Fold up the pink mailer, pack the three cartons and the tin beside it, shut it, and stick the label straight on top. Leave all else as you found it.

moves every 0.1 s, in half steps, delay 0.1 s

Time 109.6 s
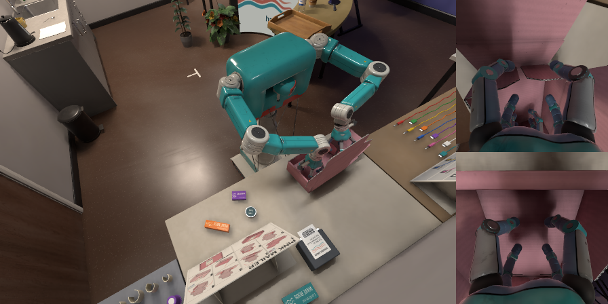C555 R574750388500600500525500597056t500465623i535500623m500535623r465500624e506672384 L614734410514596477596481478078t500547624i546500624m500455624r454500624e656679474

R500526502 L576444556526502528500
R498522504 L601464551520502533500
R498524504 L611486548503502536500
Ri499500501 L611502548487502537500
Rm500500501r499500500 L609522548479500537500
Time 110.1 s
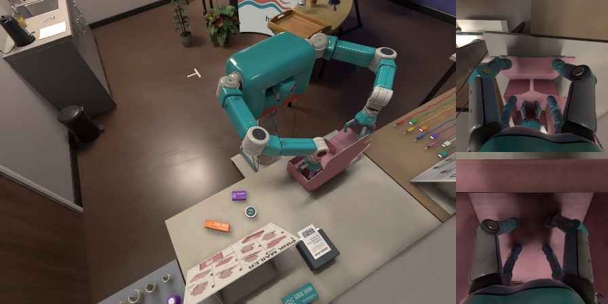C555 R575753388500600500525500597057t500465623i536500622m500535622r466500623e507675385 L637724424484598491596513475084t500548624i549500623m500451623r451500623e670674493

L599538541477500536500
Rt500501500 L569542523480500533500
Ri498500502r499500501 L534540506484500525500
L502546494
Rm500500502 L487554489498500504500
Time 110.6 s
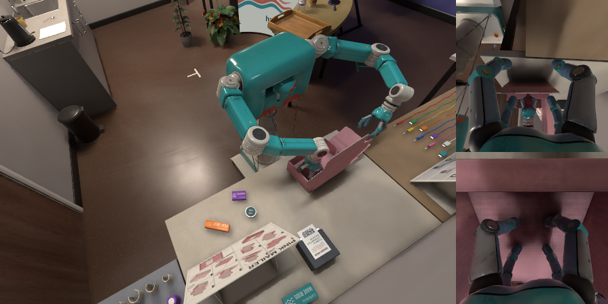C555 R575753388500600500524500597056t500465623i535500622m500535622r466500623e507675385 L654733431457587474589535471084t500548624i549500623m500451623r451500623e676683517

L489536491
hold
hold
L492498493
Rr498500501 L485496485502502500500
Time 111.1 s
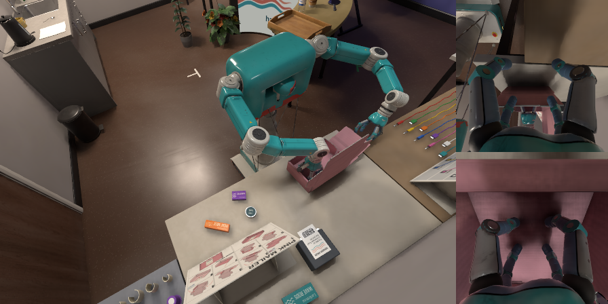C555 R575753388500600500524500597056t500466623i535500623m500535623r466500623e507675385 L652740430457586474589535471084t500548624i549500623m500451623r451500623e675688516

Ri497500502 L477484482
L473472482500500500500
L467474480
L462480475
Rt500499500m500501501 L450478470
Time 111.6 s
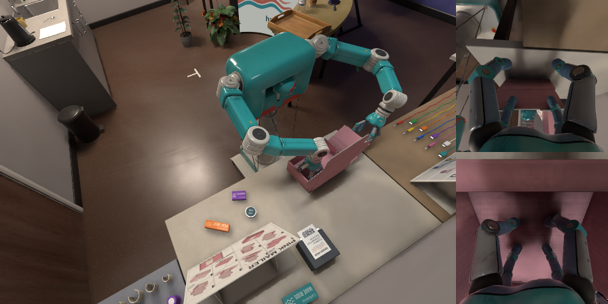C555 R575753388500600500524500597055t500466623i535500623m500534623r466500623e507675385 L644735425457586474589536470084t500548624i549500623m500451623r451500623e674687511

Ri497500501 L442468464e491488455
Re502508500 L435466459e487486451
L431466457m500499500
Rr497500501 L427474457502500496500
L425486457504500494500
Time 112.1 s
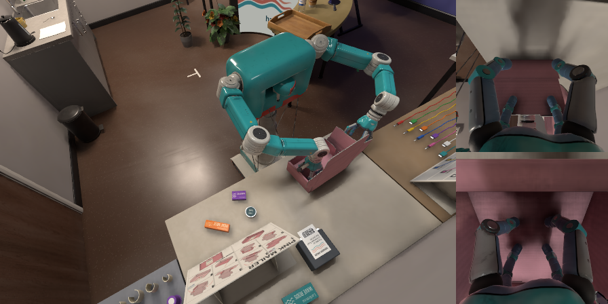C555 R575753388500600500524500597056t500465623i535500623m500534623r466500623e507675385 L627727415457587474589535470084t500548624i549500623m500451623r451500623e671685499

L435500461505500490500
L448514468507500488500
L460522473509500485500
L468526478511500483500
Ri496500501 L477526484509500485500m500497500
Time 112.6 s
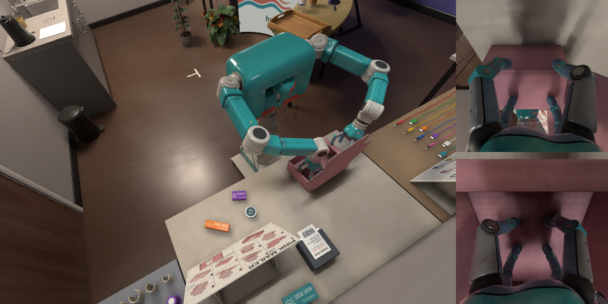C555 R575753388500600500524500597056t500465623i535500623m500534623r466500623e507675385 L613730406467593481592527472083t500548624i549500623m500452623r451500623e662684483

L485528491507498486500
L490526493507498488500r499500499
L494526494507500490500
Rm500502501 L496528496505500490500
Rr496500501 L500530498507500488500m500498500
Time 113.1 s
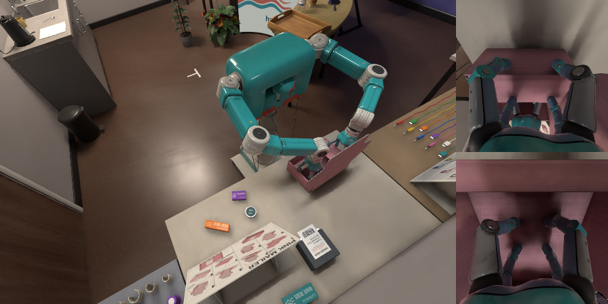C555 R575753388500600500524500597056t500465623i535500623m500534623r466500623e507675385 L609737404478597487595518474085t500548624i549500623m500450623r451500623e656684475

L502528500507500486500
L506526502507500484500
Rm500502500 L504516502m500500501r500500501
L502506500502500496500m500501500r501500501
hold
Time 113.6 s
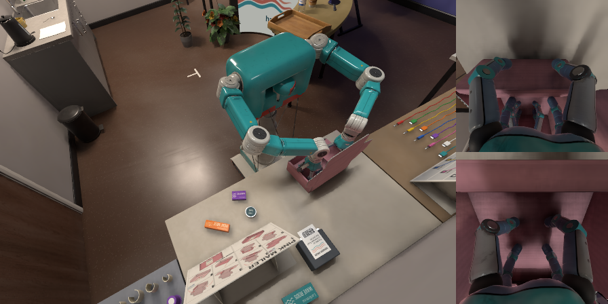C555 R575753388500600500524500597056t500465623i535500623m500535623r466500623e507675385 L610743405488599492596510475087t500548624i549500623m500448623r450500623e652685472

Ri496500501 L502502498m500503500
Rr496500501 L502502498500500498500t500497499i496500500m500504500r505500500
Rm500502501 L498504494489500487500i495500500m500506500e500488496
L495504488478498474500t500497500i495500500r505500500
L501506490472498468500t500495500i495500500r505500500
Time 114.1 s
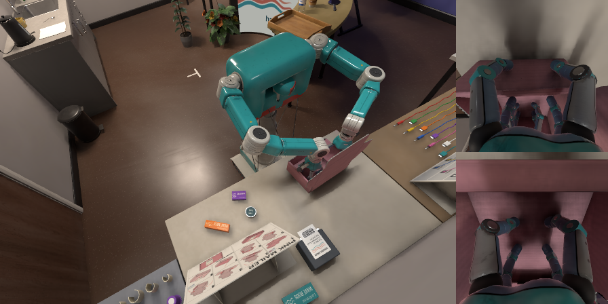C555 R574753388500600500524500597057t500465623i535500623m500535623r465500623e507675385 L610743404495599486597502475083t500546623i546500623m500449623r453500623e652683471

L505510492472498466500i495500500m500506500r505500500
L508510495470496468500t500495500i495500500r505500500
L508510495468496472500t500495500i495500500m500506500r505500500
L510510495468498476500t500495500i495500500r505500500
L508510495470500478500t500495500i495500500m500506500r505500500
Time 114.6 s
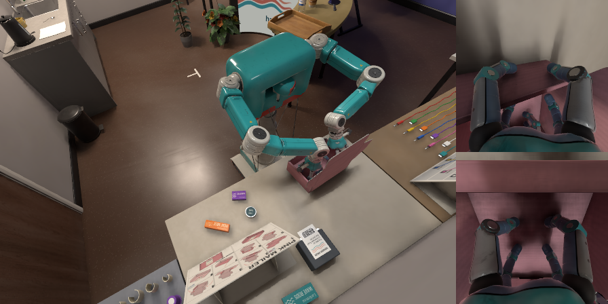C555 R574753388500600500524500597057t500465623i535500623m500535623r465500623e507675385 L612746402523589460593468482072t500539623i539500623m500453623r460500623e652683471

L506506498479500486500t500495500i495500500r505500500
L506504500t500495500i495500500m500505500r505500500
L508506501t500495500i495500500m500500501r505500500
L508506501t500495500i495500500r505500500
Lt500495500i495500500r505500500
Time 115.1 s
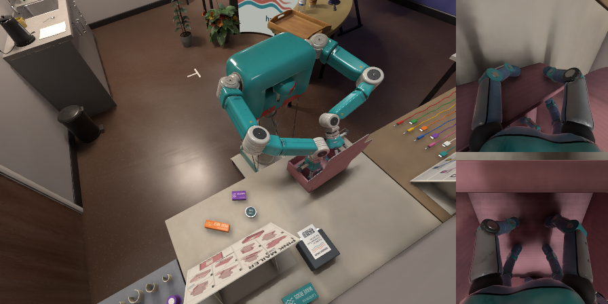C555 R574753388500600500524500597057t500465623i535500623m500535623r465500623e507675385 L613747401530581449590459487063t500532623i532500623m500455623r466500623e652685472

L506502500t500495500i495500500r505500500
L506500502t500495500i495500500r505500500
L506500502t500495500i495500500r505500500
Rm500502502 L506500500t500495500i495500500m500500499r505500500
L506500500t500495500i495500500r501500500
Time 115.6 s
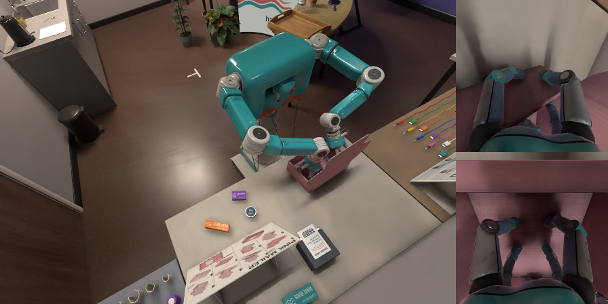C555 R574753388500600500524500597057t500465623i535500623m500535623r465500623e507675385 L614747402530581449590459487057t500524623i525500623m500454624r473500623e653685473

L506500502t500495500i495500500
L506500502t500495500i495500500
L506500500t500495500i495500500r501500500
L506500500t500495500i495500500m500500501
Lt500499500i495500500
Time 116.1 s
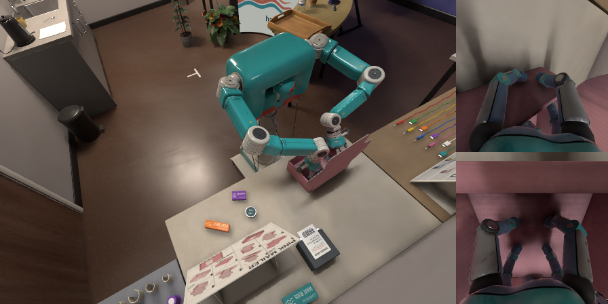C555 R574753388500600501524500597056t500465623i535500623m500535623r465500623e507675385 L615747402530581449590459487050t500517623i519500623m500453623r471500624e654685473

Lt500501500i495500500
Rt500501500 Li494500500
Lt500494497i493500496m500508499r509500497
Rm500502501 L504498498t500484492i480500488m500523496r524500490
Rr497500501 Lt500477486i470500477m500536489r535500481
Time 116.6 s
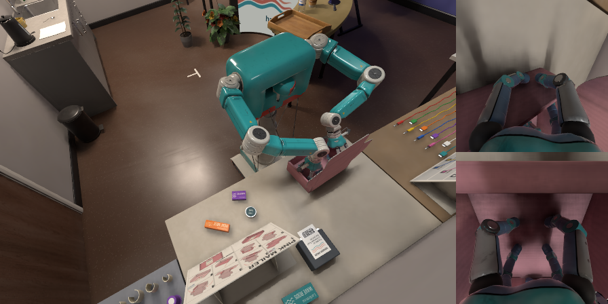C555 R575753388500600501524499597056t500465623i535500623m500535623r465500623e507675385 L615748403530581449590458486045t500515622i514500623m500456623r471500624e654685474

Lt500478485i468500474m500536487r538500477
Lt500481488i472500479m500529491r534500481
Lt500481487i470500476m500526491r536500478
Lm500515495
Rr497500502 Lt500484489i474501480m500517492r528501483
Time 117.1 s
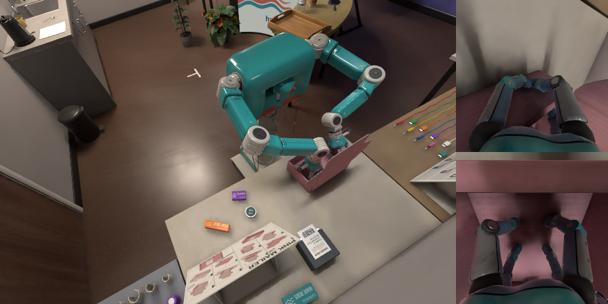C555 R574753388500600500524500597056t500466623i535500623m500535623r465500623e507675385 L617748403530581449590458487012t500506619i507500619m500481617r482500620e654685474

Lt500482489i474501480m500511495r528501483
L492496499i474501480m500512495r528501483
L494494500i474501480r528501482
Rt500499500 L494492500t500482487i474501479m501512494r528501482
Rm500503501 L494490500i473501478m501513493r528502482
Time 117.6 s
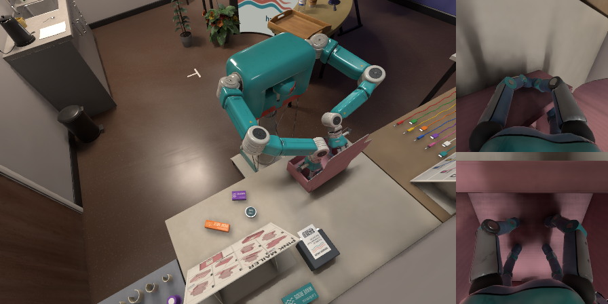C555 R575753388500600500524500597056t500466623i535500623m500535623r465500623e507675385 L617747403530581449590458486011t500506620i507500620m500481618r482500621e654685474

Rr497500501 Li473502478m501513493r528502482
Li473502478m501513493r528502482
Li473502478m501513493r528502482
Li473502478m502513492r528502481
L494492498i474502479m502513492r528502481
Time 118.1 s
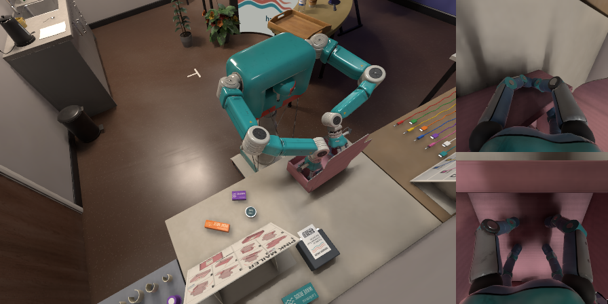C555 R575753388500600500524500597056t500465623i535500623m500535623r465500623e507675385 L616747403530581450590458486011t500506620i507500621m500481618r482500621e654685474

L494498498i474502479m502513492r528502481
L494506500i474502479m502513492r528502481
L496514500i474502479m502513492r528503481
R498526502500500500500 L496518500i474503479m502513492r528503481
Ri496500501 L496520500t501482487i474503480m502513493r528503482
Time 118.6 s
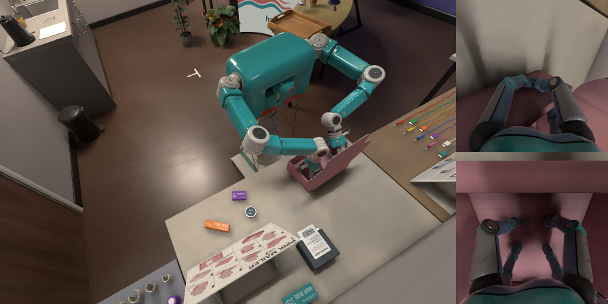C555 R575753388500600500524500597056t500465623i535500623m500535623r465500623e507675385 L616747403530580448590457487011t500506620i507500621m500481618r482500621e654685474

Lt501482487i474503480m503513493r528503482
Lt500482486i472500476m500512494r529500480
hold
Lt500486490i478500483m500510495r523500486
Lt500495497i492500495m500503498r509500496
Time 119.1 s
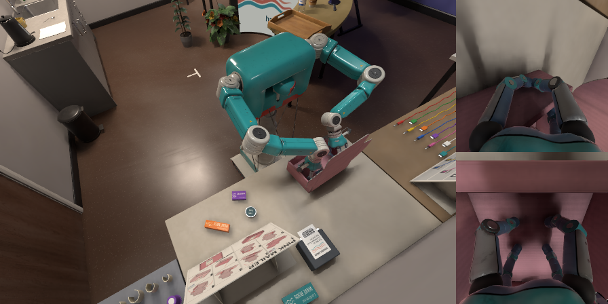C555 R575753388500600500524500597056t500465623i535500623m500535623r465500623e507675385 L616747403531580448589457487011t500506620i507500621m500481618r482500621e654685474

Lt500501500i501500500m500499500r499500500
Lt500502500i502500500m500498500r498500500
Lt500503500i504500501m500497501r497500500
Rr497500501 Lt500503500i504500500m500496501r497500500
Lt500519501i520500501m500482504r486500501
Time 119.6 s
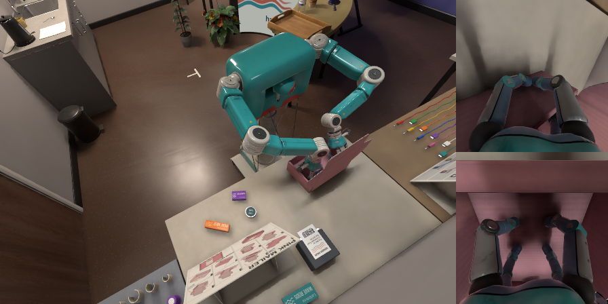C555 R575753388500600500524500597056t500465623i535500623m500535623r465500623e507675385 L616749403530581449590459486017t500510621i510500621m500479618r479500622e654686474

Lt500521501i521500501m500482504r486500501
Lt500516501i516500502r490500501
Lt500506501m500495501r499500500
Lm500501501r504500500
L498502496m500504501
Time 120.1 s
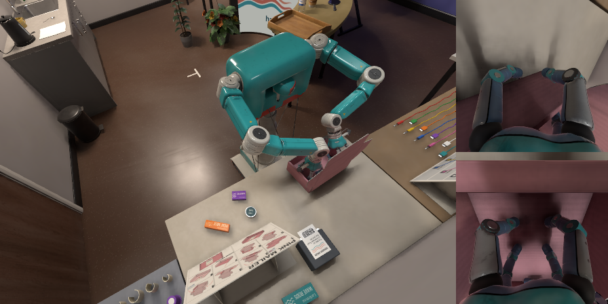C555 R575753388500600500524500597057t500465623i535500623m500535623r465500623e507675385 L616749403529581449590459486054t500530623i529500623m500462622r467500623e654686474

Ri495500501 L498500496m500505500
L496496498m500506500
L496492498500498500500m500506500
L496484498510498505500
L496474502521498512500
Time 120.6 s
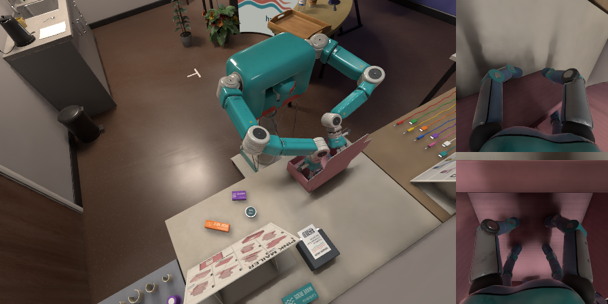C555 R575753388500600500524500597057t500465623i535500623m500535623r465500623e507675385 L616748403529582450591460486047t500529623i529500623m500469623r471500623e654686474

L498468506535500519500m500501500
L497462508546500525500
L493450510548500530500
L491442515546500529500
L499448518536500523500
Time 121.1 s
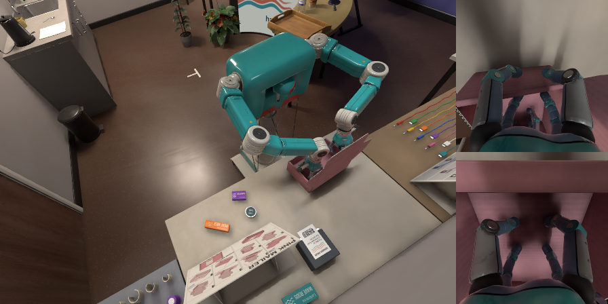C555 R575753388500600500524500597057t500465623i535500623m500535623r465500623e507675385 L614738406509598484596487476045t500529623i529500623m500470623r471500623e654678472

L507462519525500516500
L515486517514500507500
L515504511
L510508507
hold
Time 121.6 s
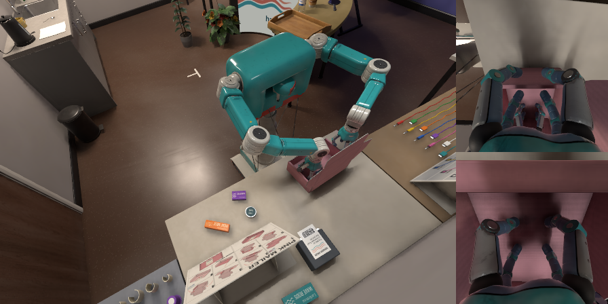C555 R575753388500600500524500597057t500465623i535500623m500535623r465500623e507675385 L616732411500600500597500475045t500529623i529500623m500470623r471500623e654674472

hold
hold
hold
hold
L502502496
hold
